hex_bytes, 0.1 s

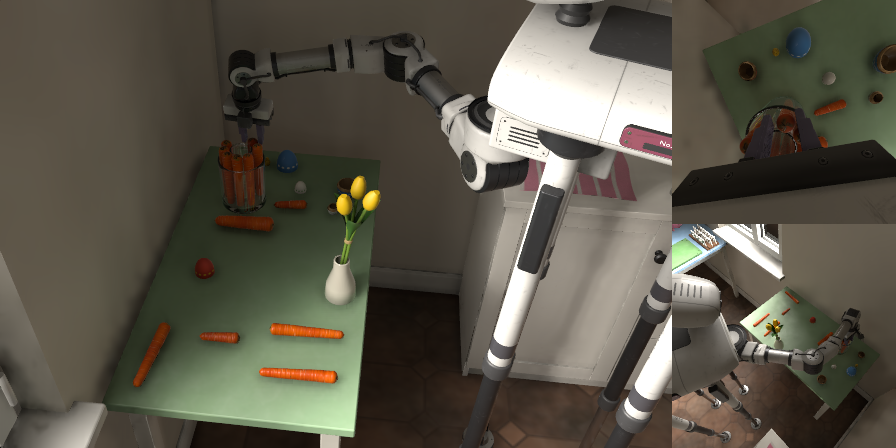R -183 985 1425, 3 98 20, 98 1 -19, 31. Base. Camera 1161, 2 67 75, 100 -3 0

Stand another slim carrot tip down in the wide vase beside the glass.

7F281477A8078007E4B71800800800
